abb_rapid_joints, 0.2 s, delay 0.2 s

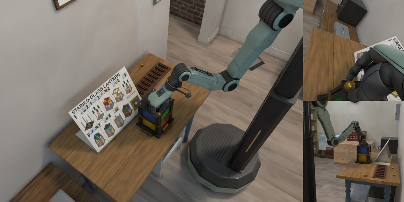R joints -55 14 112 2 -89 -3, 374 473 220, 0 0 -100, 52 86 0, 5, tips 11 39 149, 30 72 151, 8 54 84, -13 50 75. Torso joints 748. Base. Camera -16 1113 1285, 34 -51 -79, -82 -57 1
MoveAbsJ [-55.3,14.3,112.2,2.2,-89.5,-2.9], vmax, fine, tool0;
g_MoveTo 4.9;
Set_thumb [10.7,38.6,148.6];
Set_index [30.1,71.8,150.8];
Set_middle [8.2,53.5,84.4];
Set_ring [-13.4,50.0,74.8];
Set_torso [747.5];
Set_base [0.0,0.0,0.0];

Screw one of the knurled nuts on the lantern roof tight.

MoveAbsJ [-55.3,14.3,112.3,2.1,-89.5,-2.9], vmax, fine, tool0;
g_MoveTo 8.1;
Set_thumb [14.9,34.9,148.4];
Set_index [25.6,74.8,150.7];
Set_middle [8.2,53.5,83.5];
Set_ring [-13.4,50.0,74.6];
